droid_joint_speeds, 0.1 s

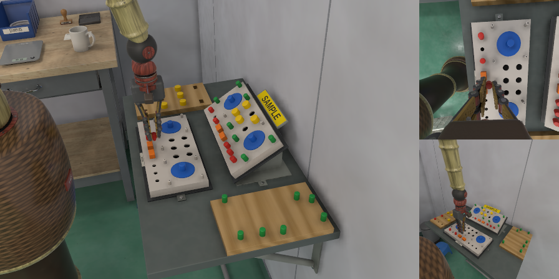R joints -33 20 47 99 2 14 -68, 402 244 99, -1 0 -100, 99 17 -1, 14. Torso joints 430. Base. Camera 547 -825 848, 2 80 -60, 100 -6 -4

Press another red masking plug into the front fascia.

[0.42, -0.09, 0.12, 0.18, -0.02, -0.21, -0.40, 1.00, 0.000, 0.000, 0.000, 0.00]
